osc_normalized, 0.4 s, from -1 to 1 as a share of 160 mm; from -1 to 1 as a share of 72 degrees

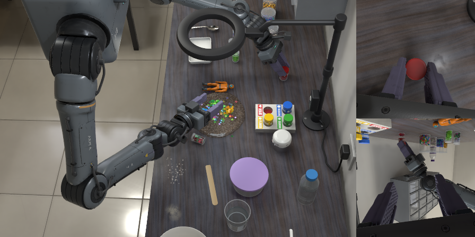R 329 8 146, 59 78 -22, -81 56 -17, 60. L 577 242 49, 54 -19 -82, -33 -94 0, 31. Base. Camera 421 -1015 1498, -12 57 -81, 99 10 -8

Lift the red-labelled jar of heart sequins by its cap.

[0.000, 0.000, 0.000, 0.000, 0.000, 0.000, -0.28, -0.011, -0.008, 0.223, -0.002, -0.005, -0.003, 1.00, 0.000, 0.000, 0.000]
